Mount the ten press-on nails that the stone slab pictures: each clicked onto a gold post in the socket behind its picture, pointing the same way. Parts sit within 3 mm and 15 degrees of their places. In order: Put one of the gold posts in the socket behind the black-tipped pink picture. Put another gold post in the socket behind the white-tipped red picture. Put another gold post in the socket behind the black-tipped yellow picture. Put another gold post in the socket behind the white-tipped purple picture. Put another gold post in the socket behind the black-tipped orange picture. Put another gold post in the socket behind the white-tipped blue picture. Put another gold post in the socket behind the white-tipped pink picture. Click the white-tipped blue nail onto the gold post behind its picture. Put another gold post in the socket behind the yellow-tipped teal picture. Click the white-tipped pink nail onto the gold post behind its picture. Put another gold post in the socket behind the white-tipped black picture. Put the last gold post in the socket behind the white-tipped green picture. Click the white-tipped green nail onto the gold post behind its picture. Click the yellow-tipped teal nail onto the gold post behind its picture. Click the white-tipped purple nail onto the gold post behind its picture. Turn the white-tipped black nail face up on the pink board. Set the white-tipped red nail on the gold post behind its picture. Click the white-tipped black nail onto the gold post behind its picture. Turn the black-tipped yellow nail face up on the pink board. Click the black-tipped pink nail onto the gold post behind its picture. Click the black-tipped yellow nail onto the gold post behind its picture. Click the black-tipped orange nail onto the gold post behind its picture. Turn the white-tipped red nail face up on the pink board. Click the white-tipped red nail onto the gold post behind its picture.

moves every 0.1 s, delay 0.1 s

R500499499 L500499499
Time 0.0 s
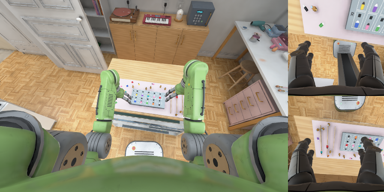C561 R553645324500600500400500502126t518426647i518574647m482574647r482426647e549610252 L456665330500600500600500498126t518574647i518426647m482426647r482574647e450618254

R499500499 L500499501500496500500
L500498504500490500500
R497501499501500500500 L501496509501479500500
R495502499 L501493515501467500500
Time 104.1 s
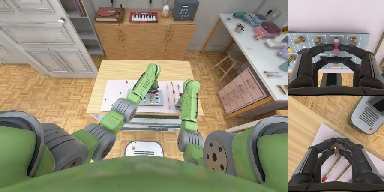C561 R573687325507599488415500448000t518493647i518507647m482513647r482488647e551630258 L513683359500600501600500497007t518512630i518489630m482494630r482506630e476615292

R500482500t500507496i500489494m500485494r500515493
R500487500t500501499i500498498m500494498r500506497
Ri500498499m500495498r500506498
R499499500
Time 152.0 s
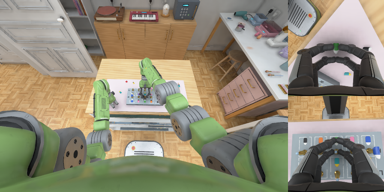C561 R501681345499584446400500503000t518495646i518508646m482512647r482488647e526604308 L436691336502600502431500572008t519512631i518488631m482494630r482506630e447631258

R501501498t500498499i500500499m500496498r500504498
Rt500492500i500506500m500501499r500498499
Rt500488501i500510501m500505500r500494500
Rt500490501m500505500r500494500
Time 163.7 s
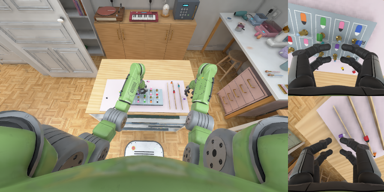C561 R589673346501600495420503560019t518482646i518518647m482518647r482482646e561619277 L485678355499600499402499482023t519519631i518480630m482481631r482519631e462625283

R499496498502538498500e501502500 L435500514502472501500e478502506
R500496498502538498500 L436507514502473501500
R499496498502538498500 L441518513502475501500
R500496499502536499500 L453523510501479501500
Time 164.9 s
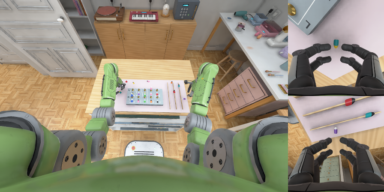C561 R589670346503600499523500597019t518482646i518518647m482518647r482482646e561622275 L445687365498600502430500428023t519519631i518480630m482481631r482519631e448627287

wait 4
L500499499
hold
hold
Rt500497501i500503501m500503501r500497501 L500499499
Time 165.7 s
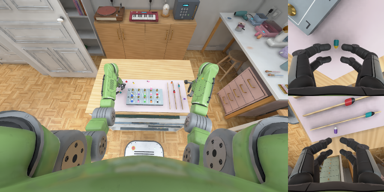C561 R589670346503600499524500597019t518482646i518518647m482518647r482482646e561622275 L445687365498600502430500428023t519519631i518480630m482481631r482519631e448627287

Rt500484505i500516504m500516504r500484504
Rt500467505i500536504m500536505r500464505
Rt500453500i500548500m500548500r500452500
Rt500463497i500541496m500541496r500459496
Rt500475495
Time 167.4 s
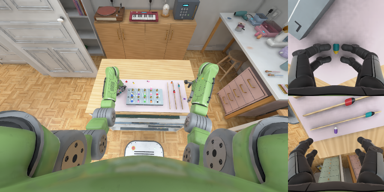C561 R589670346503600499524500597111t518435647i518561647m482562647r482437647e561622276 L444694366498600502429500430021t519518630i518481630m482482631r482518631e448629287

Rt500502500i500497500m500497500r500505500 L500502499i500504501m500505500r500495500
Rt500501500 Lt500498501i500504501m500505500r500495500
Rt500503500 Lt500498501i500504501m500505500r500495500
Rt500502501i500495501m500495501r500505501 Lt500497501i500505501m500505500r500495500
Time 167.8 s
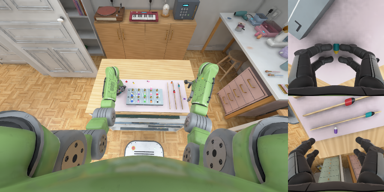C561 R589670346503600499524500597103t518439647i518559647m482559647r482441646e561622275 L445694366498600502429500430014t519514630i518484630m482488631r482512631e448629287

Rt500505501i500489501m500489501r500511501 Lt500496500i500505500m500505500r500495500
Rt500501500i500499500m500499500r500501500 Lt500496500i500505500m500505500r500495500
Ri500504499m500504499r500496499 Lt500501500i500501500m500501500r500499500
Lt500499499i500504498m500502498r500497498
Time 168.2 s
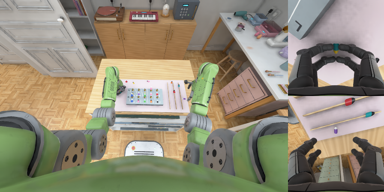C561 R589670346503600499524500597093t518443647i518552647m482552647r482448647e561622276 L445694366498600502429500430009t519512631i518487631m482493631r482507631e448629287

Lt500496497i500507496m500505496r500495496
Rt500504500i500498500m500498500r500502500 Lt500495497i500509496m500507495r500493495
R499499499t500505500i500494501m500494501r500506501 L499499498
Rt500503500i500498500m500497500r500503500 L499497498t500494498m500507497
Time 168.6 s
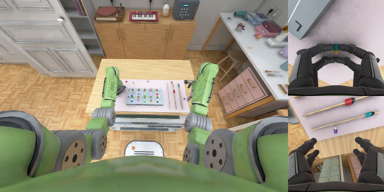C561 R589670346503600499524500597095t518445647i518556647m482556647r482444647e561622275 L445694366498600502429500430009t519513630i518487630m482494629r482506629e448629287

Rt500504500i500495500m500495500r500505500 L499493498r500493497
Rt500502500 L500490499
Rt500502500 L500492499
Ri500499500m500499500r500501500
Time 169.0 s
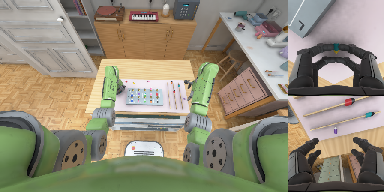C561 R589670346503600499524500597088t518448647i518551647m482551647r482449646e561622275 L445691365498600502429500430009t519513631i518488631m482494630r482506630e448628286

Rt500502500i500494500m500493500r500507500
Rt500501500i500499500m500499500r500501500
Rt500502500i500496500m500496500r500504500 L500497499
R500500499m500499500r500501500 L504488499500502500500
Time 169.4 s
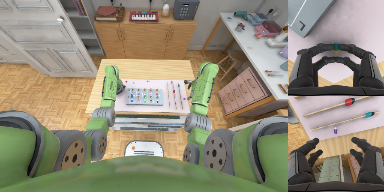C561 R589670346503600499524500597084t518449647i518548647m482548647r482452647e561622275 L445691365498600502429500430009t519513631i518488631m482494630r482506630e448628286

R500502499t500505500i500495500m500496500r500504500 L510476499500504500500
R500504499i500495499m500495499r500505499 L521467500500509500500
R499506499t500507498i500495497m500495497r500505497 L532466501499513500500
R500509499t500508493i500494493m500495494r500506494 L545478502499518500500
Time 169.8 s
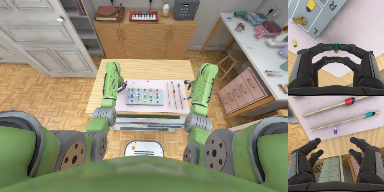C561 R589671346503600499524500597072t518455646i518543646m482543646r482457645e561623275 L453680366498600502421500438009t519513631i518488631m482494630r482506630e451626287

R500512499t500505496i500496493m500495493r500505493 L553491503499522500500
R500515499t500505493i500496493m500496493r500504493 L558499503498525500500
R499516499t500504494i500496493m500496493r500504493 L559499503498525499500
R500517499i500496493m500496493r500504493 L559500503499525499500t500494496
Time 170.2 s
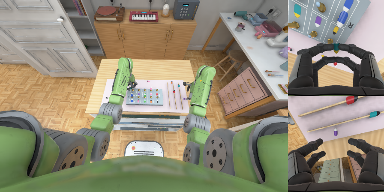C561 R589677346503600499524500597057t518463638i518536637m482536637r482464637e560625275 L475678367498600500406498467009t519513631i518488631m482494630r482506630e460622291

R499517499t500504495i500496494m500495494r500505494 L557499502500524499500
R499515498t500509494i500495496m500495496r500505496 L551499502500521499500
R499513498t500509495i500493498m500493498r500507498 L542499501500518499500
R500510499t500508497i500496499m500496499r500504499 L529500501500513499500
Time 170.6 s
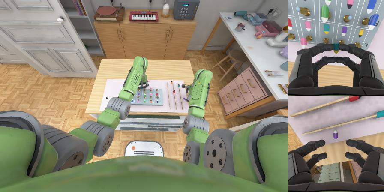C561 R589684346503600499524500597043t518471631i518530631m482530631r482470631e560628274 L496678368499600500400499497009t519513631i518488631m482494630r482506630e469618296

R499508499t500505499i500493500m500494500r500506500 L517500500500508499500
R499505499t500506500m500495500r500505500 L507499499
R498502499i500495500m500495500r500505500 L501499499
R499500499t500502500i500495500m500495500r500505500
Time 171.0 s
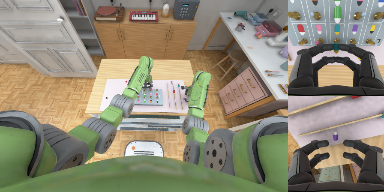C561 R589687346503600499524500597029t518478631i518524631m482524631r482476631e560628274 L501678368499600500400499504009t519513631i518488631m482494630r482506630e472616297

Ri500496500m500495500r500504500
Rt500501500r500503500
Rt500498500m500499500
Rt500501499i500495498m500496498r500505498
Rt500499500i500499500m500499500r500501500
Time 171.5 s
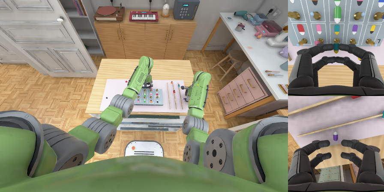C561 R589687346503600499524500597025t518479631i518520630m482520631r482480631e560628274 L501678369499600500400499504009t519513631i518488631m482494630r482506630e472616297

Rt500503500i500497499m500496499r500503499
Rt500502501i500502501m500502501r500498501
hold
hold
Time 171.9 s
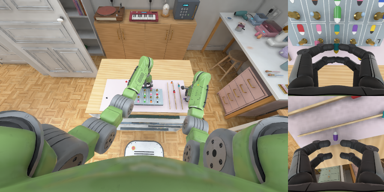C561 R589687346503600499524500597022t518481631i518518630m482518630r482481630e560628274 L501678368499600500400499504009t519513631i518488631m482494630r482506630e472616297

R499511499m500501500 L498501499
R499522498 L497502498
R499521498 L497504498
R500511499 L498506499
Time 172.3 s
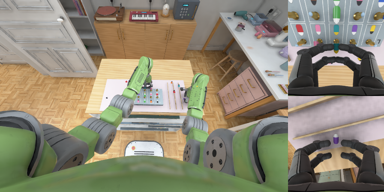C561 R589694345502600499524501597023t518481631i518519630m482519630r482481630e560630274 L501679368499600500400499504009t519513631i518488631m482494630r482506630e471617297

R500504499 L499507499
R499503498t500503500i500498500m500497500r500503500 L499508499
Rt500505500i500495500m500495500r500505500 L499507499
R500503499 Lt500496499i500506499m500505498r500496498
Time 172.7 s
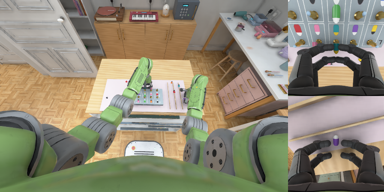C561 R589694346502600500524500597021t518482630i518519630m482518630r482482631e560630274 L501680369500600500400500504008t519512630i518488630m482494630r482506630e472617298

Rm500495500r500505500
Rt500503501i500496501m500495500r500505500
Ri500496501m500495500r500505500 L499506498
Rt500503501i500496501m500495500r500505500
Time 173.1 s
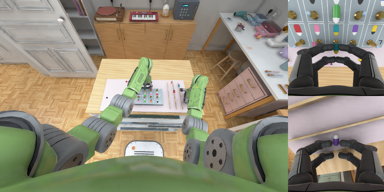C561 R589694346502600500524500597014t518485630i518515630m482512631r482488631e560630275 L501680369500600500400500504008t519512630i518488630m482494630r482506630e472617298

Rt500504500i500495500m500495500r500505500
Rt500504500i500495500m500495500r500505500
Rt500504500i500495500m500495500r500505500
Rt500500499i500499500m500499499r500501499
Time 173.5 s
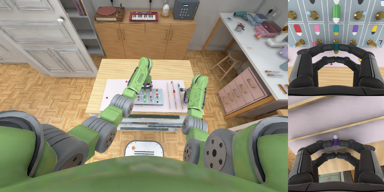C561 R589694346502600500524500597009t518488631i518512631m482507631r482493631e560630275 L501680369500600500400500504008t519512630i518488630m482494630r482506630e472617298

Rt500502498i500496497m500496497r500504497
Rt500504497i500492496m500494495r500507495
Rt500505498i500492496m500493495r500507495
Ri500491497m500493496r500507496
R499500499
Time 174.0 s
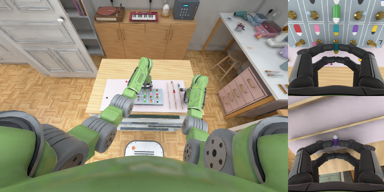C561 R589694346502600500524500597009t518488630i518512630m482506629r482494630e560630274 L501680369500600500400500504008t519512630i518488630m482494630r482506630e472617298

R499497499i500491496r500507496
R499494499
R499491499t500506497m500492496
R499492499
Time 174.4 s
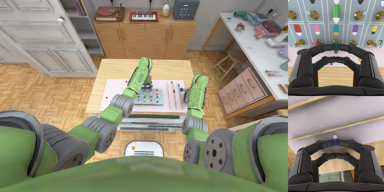C561 R589693346502600499524500597008t518487631i518512630m482506629r482494630e560630274 L501680369500600500400500504008t519512630i518488630m482494630r482506630e471617298

hold
hold
hold
hold
L499507498498500500500
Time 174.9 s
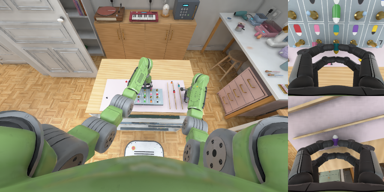C561 R589691346503600499524500597008t518488631i518512631m482506630r482494630e560630274 L501681369500600500400500504008t519512630i518488630m482494630r482506630e471617298

L498509498496500500500
L498511498
L498512497498500500500
L498512497
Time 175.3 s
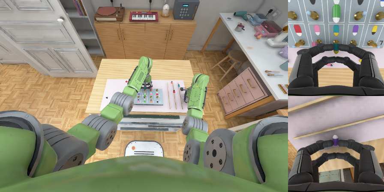C561 R589691346503600499524500597008t518488631i518512631m482506630r482494630e560630274 L501681370500600496400500504008t519512629i518488629m482494630r482506630e472615301

hold
hold
hold
R497488500500497500500 L498504497
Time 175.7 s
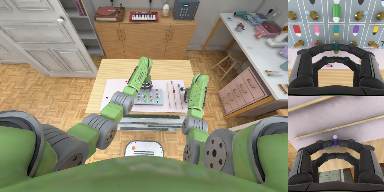C561 R589691346503600499524500597008t518488631i518512631m482506630r482494630e560630274 L501682369500600495400500504008t519512629i518488630m482494630r482506630e472615301

R493477501500491500500 L498500497502500500500
R485472503500480500500 L499499498i500507498
R476477502499469500500 L499498498t500497499i500505498m500503498r500496498
R470484502499461500500 Lt500499499i500502499m500501499r500499499
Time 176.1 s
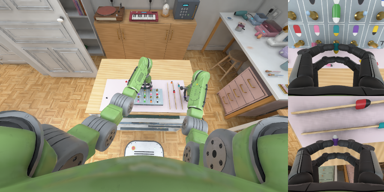C561 R583682346503600500498500600008t518488631i518512631m482506630r482494630e558627273 L501681369500600497400500504007t519512631i518488631m482494630r482506630e471616299

R468493502499457500500 Lt500501499i500499499m500499500r500501500
R467498503498454501500 Lt500502499i500498499m500499500
R467499504498454501500 Lt500502500i500497500m500498500r500502500
R467498504499454501500 Lt500503500i500497500m500498500r500503500
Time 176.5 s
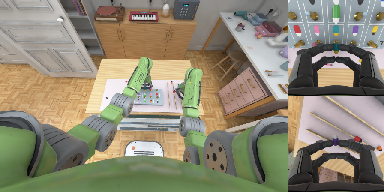C561 R570681348503600499439502579008t518488631i518512631m482506630r482494630e554626273 L501681368500600497400500504011t519513630i518487630m482492631r482508631e472616299

R467498504499455501500 Lt500506500i500494500m500493500r500507500
R467499503499455501500 L499498498t500506500i500494500m500489500r500511500
R467498504500454501500 L499496498t500504500i500496500
R467498503500454501500 L499491499
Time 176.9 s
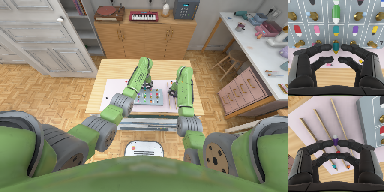C561 R557680350502600500404502527008t518488631i518512631m482506630r482494630e550624273 L501681368500600497400500504023t519520630i518481630m482483630r482517630e472616298

R467498503499454500500e491492505 L499488499
R467499503499455500500e490490506 L497489498e500494502
R467498504500455501500 L493493496
R468498503500455501500 L486496493
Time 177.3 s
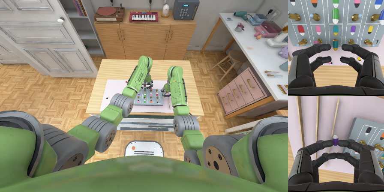C561 R545682352502600499404502471008t518488631i518512631m482506630r482494630e547623274 L500679368500600497400500504023t519520630i518481630m482481631r482519631e471616298

R467497504500454501500 L479494491t500502500i500497500m500497500r500503500
R467498503499454500500 L471493488t500503500i500496500m500496500r500504500
R467499503499454500500 L465491486499500501500t500502501i500498500m500497500r500502500
R467498503500455501500 L459489483t500506501i500494500m500494500r500506500
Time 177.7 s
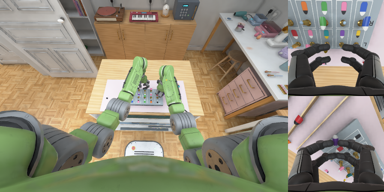C561 R532681353502600499442500419008t518488631i518512631m482506630r482494630e543621277 L491676364500600497400500504028t519522630i518478630m482478631r482522631e467619294

R467498504500455501500 L454488481498499500500t500502500i500498500m500498500r500502500
R468497504500455501500 L451488479t500507500i500493500m500493500r500507500
R468498503500454501500 L449487479t500501500i500499500m500499500r500501500
R468498503500454501500 L449487479498500501500t500506500i500494500m500494500r500506500
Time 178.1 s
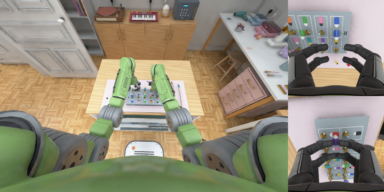C561 R517680356501600499510499401008t518488631i518512631m482506630r482494630e537617281 L470671356501600496400501503039t519528631i518473630m482473631r482527631e456623283

R468498503500454501500 L449487479t500506503i500493503m500493503r500507503
R468498504500455501500 L450488479
R468498504500455501500 L450488479498499501500
R468498504501454501500 L450488479i500498501
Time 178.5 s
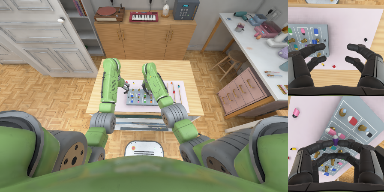C561 R506680357501600499562499422008t518488631i518512631m482506630r482494630e533614284 L452667349500600495400501503051t519534633i518467633m482467633r482533633e451622278

R469498503501455501500t500507495i500492496 L451487480
R470498502500457500500 L456489482498500501500
R473497503500461500500 L462490484
R480499502501470501500 L469492487
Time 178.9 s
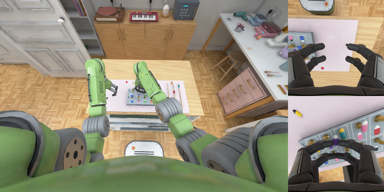C561 R492679359501600500598499479008t518488630i518512631m482506630r482494630e525608290 L431661341500600493400500502052t519534634i518466634m482466634r482534634e445618271

R488499501501481501500 L476493489
R495499500500491501500 L484495492
Rt500506497i500490495 L491497494
L496498497
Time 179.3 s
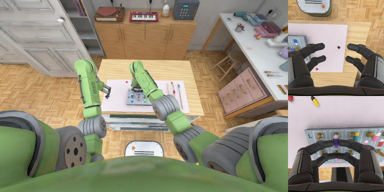C561 R488679360500600500600500497008t518488630i518512632m482506630r482494630e523607291 L424660338500600493400500503052t519534634i518466634m482466634r482534634e443616270

hold
hold
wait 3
L502499499
R503499498 L503499499
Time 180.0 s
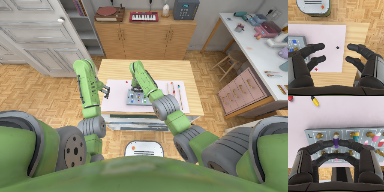C561 R488679360500600500600500497008t518489630i518512632m482506630r482494630e523607291 L423659337500600492400500502052t519534634i518466634m482466634r482534634e443616270

hold
Rt500505498i500490493
hold
hold
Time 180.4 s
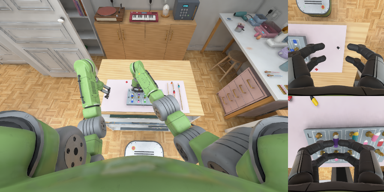C561 R489679360500600500600500497008t518488631i518512631m482506630r482494630e523607291 L424659337500600492400500503052t519534634i518466634m482466634r482534634e443616270

R501501500
R502503500
R502505499
R502506499t500507495i500492496
